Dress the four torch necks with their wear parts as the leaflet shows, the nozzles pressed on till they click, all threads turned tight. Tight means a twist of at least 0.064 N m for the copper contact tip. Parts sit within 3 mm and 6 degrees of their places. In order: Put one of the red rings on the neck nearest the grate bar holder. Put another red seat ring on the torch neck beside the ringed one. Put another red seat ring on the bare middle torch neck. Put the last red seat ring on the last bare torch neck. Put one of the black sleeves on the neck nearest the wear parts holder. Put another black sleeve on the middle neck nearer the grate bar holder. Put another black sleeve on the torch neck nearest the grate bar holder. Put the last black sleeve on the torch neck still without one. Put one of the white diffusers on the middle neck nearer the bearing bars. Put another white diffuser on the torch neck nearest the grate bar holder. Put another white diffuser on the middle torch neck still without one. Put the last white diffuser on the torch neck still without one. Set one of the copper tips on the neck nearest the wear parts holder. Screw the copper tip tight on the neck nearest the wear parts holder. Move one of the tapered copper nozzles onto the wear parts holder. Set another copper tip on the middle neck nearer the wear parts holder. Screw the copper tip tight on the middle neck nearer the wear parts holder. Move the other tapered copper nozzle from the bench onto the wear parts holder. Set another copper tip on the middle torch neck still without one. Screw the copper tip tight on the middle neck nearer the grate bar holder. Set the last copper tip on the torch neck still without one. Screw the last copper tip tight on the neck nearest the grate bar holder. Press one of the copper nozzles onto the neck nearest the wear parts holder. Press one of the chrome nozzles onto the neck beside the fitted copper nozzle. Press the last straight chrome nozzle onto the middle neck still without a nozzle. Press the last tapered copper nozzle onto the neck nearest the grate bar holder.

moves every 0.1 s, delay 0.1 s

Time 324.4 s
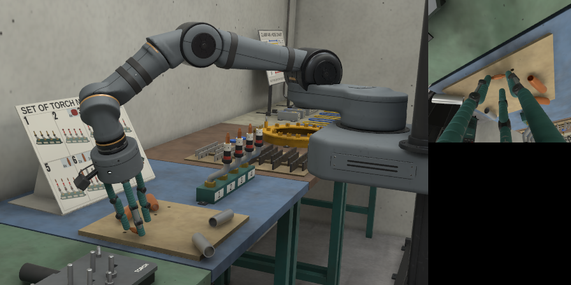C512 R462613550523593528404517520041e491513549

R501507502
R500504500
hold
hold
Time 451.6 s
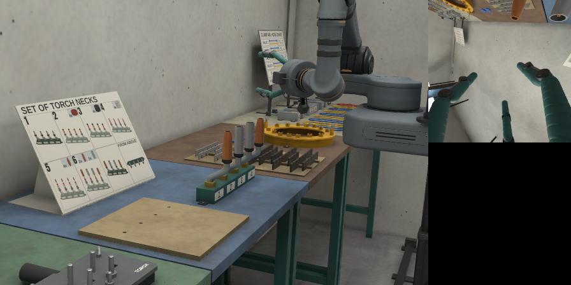C512 R540536671459499591453586479111e574478610

hold
hold
hold
hold
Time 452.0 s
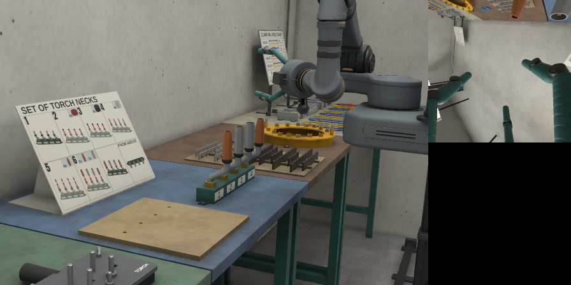C512 R540536671458498591452586480128e573479610

hold
hold
hold
hold
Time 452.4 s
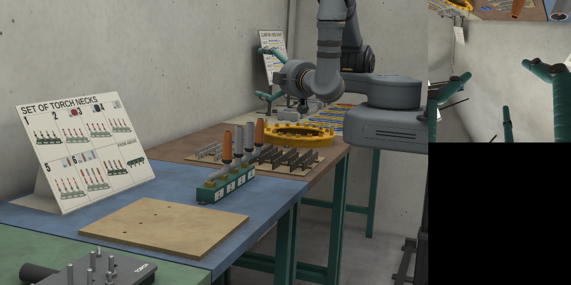C512 R540536671458498591452586480128e573479610

hold
hold
hold
hold
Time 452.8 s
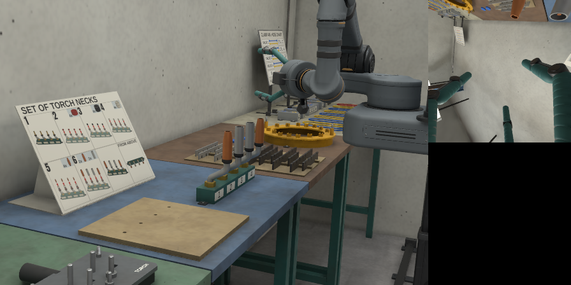C512 R540536671458498591452586480128e573479610

done
